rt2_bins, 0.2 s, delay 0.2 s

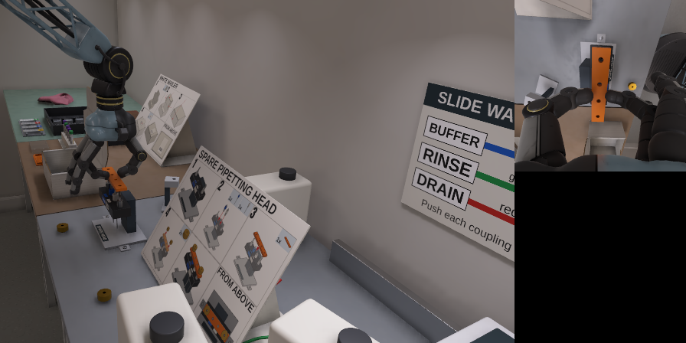R 702 -16 159, 0 0 -100, -99 -16 1, 18, tips 0 -23 158, 30 94 176, 0 18 160, -30 95 176. Camera 636 -1048 592, 38 85 -37, 92 -37 8

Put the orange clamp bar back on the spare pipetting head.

0 128 127 125 128 128 128 250 128 128 128 128 128 128 128 128 128 128 128 128
